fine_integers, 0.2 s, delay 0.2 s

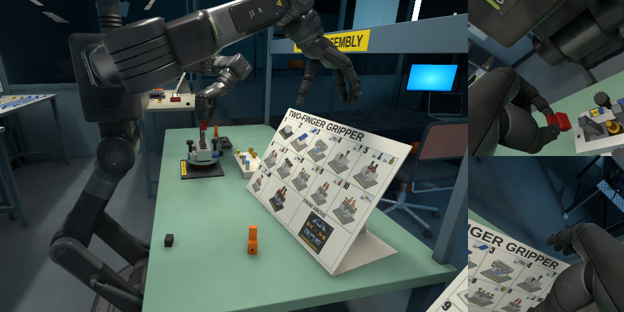R 511 -420 329, 0 0 -100, 100 0 0, 96, tips 15 -12 123, 21 106 124, 4 106 125, -13 107 122, -28 104 102. L 267 -49 210, -14 -11 -98, 97 20 -16, 3, tips 16 -34 124, 16 -58 125, 6 -45 63, -10 -43 56, -22 -42 51. Base. Camera 181 -995 429, 19 92 -35, 98 -20 0
51063,-42017,32894,-22209,-22216,-16,9600,1496,-1198,12308,2111,10565,12424,396,10619,12530,-1254,10669,12162,-2815,10436,10222,26690,-4881,20997,-19343,-24026,2700,283,1576,-3354,12424,1619,-5757,12530,630,-4517,6266,-1028,-4266,5557,-2186,-4195,5100,0,0,0

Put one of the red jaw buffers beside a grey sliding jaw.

51066,-41948,32904,-22215,-22225,-20,9600,1493,-1192,12310,2113,10562,12425,394,10616,12531,-1256,10666,12164,-2816,10434,10224,26598,-5177,14662,-20963,-22198,2575,0,1719,-4456,12115,1787,-4722,12183,627,-4515,6251,-1064,-4217,5600,-2110,-4107,5181,-3,5,1
